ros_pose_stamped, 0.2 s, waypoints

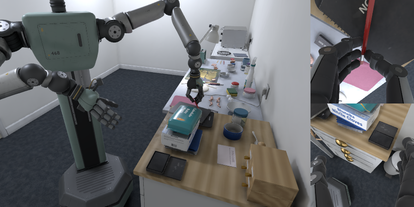R 477 120 208, 24 75 -62, 97 -25 7, 126, tips 0 -75 145, 23 74 147, 0 74 147, -23 74 147. L 310 642 73, 1 11 -99, -32 -94 -10, 3, tips 0 12 144, 23 -7 147, 0 -9 146, -23 -9 146. Camera 1146 -8 611, -80 37 -48, 42 91 0
right_pose: {position: {x: 0.4770, y: 0.1198, z: 0.2081}, orientation: {x: -0.702, y: -0.562, z: -0.365, w: 0.243}}
right_gripper: {position: 0.1261}
right_thumb: {thumb_x: 0.0000, thumb_y: -0.0754, thumb_z: 0.1451}
right_index: {index_x: 0.0230, index_y: 0.0742, index_z: 0.1469}
right_middle: {middle_x: 0.0000, middle_y: 0.0737, middle_z: 0.1467}
right_ring: {ring_x: -0.0230, ring_y: 0.0737, ring_z: 0.1467}
left_pose: {position: {x: 0.3095, y: 0.6420, z: 0.0728}, orientation: {x: -0.985, y: 0.163, z: 0.005, w: 0.053}}
left_gripper: {position: 0.0031}
left_thumb: {thumb_x: 0.0000, thumb_y: 0.0119, thumb_z: 0.1445}
left_index: {index_x: 0.0230, index_y: -0.0074, index_z: 0.1468}
left_middle: {middle_x: 0.0000, middle_y: -0.0089, middle_z: 0.1463}
left_ring: {ring_x: -0.0230, ring_y: -0.0093, ring_z: 0.1463}

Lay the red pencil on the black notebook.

right_pose: {position: {x: 0.4770, y: 0.1198, z: 0.2078}, orientation: {x: -0.702, y: -0.561, z: -0.365, w: 0.242}}
right_thumb: {thumb_x: 0.0000, thumb_y: -0.0749, thumb_z: 0.1453}
right_index: {index_x: 0.0230, index_y: 0.0741, index_z: 0.1470}
right_middle: {middle_x: 0.0000, middle_y: 0.0736, middle_z: 0.1468}
right_ring: {ring_x: -0.0230, ring_y: 0.0736, ring_z: 0.1468}
left_pose: {position: {x: 0.3021, y: 0.6277, z: 0.0705}, orientation: {x: -0.988, y: 0.146, z: 0.010, w: 0.044}}
left_gripper: {position: 0.0000}
left_thumb: {thumb_x: 0.0000, thumb_y: 0.0024, thumb_z: 0.1405}
left_index: {index_x: 0.0230, index_y: -0.0008, index_z: 0.1440}
left_middle: {middle_x: 0.0000, middle_y: -0.0030, middle_z: 0.1437}
left_ring: {ring_x: -0.0230, ring_y: -0.0041, ring_z: 0.1442}
